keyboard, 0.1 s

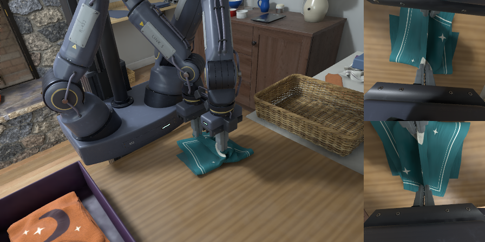R 0 516 700, 1 100 0, -83 1 -56, 2. L 68 500 601, 0 100 0, 82 0 57, 2. Base. Camera 558, -6 55 83, 100 10 0

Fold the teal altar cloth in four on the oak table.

R> r3 x1 L> r2
